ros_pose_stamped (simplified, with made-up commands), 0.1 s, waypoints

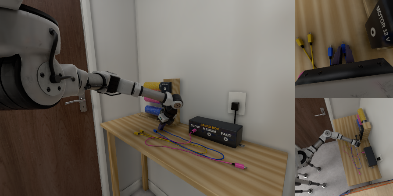R 860 110 18, 13 55 -83, 98 -22 1, 12. Base. Camera 190 -326 345, 77 62 -16, 62 -78 -4
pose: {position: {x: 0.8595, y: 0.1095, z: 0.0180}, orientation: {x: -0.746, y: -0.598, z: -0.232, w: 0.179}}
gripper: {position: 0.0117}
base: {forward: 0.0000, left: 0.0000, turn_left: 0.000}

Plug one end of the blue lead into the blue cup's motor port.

pose: {position: {x: 0.8595, y: 0.1095, z: 0.0380}, orientation: {x: -0.760, y: -0.580, z: -0.237, w: 0.174}}
gripper: {position: 0.0000}
base: {forward: 0.0002, left: -0.0006, turn_left: 0.000}
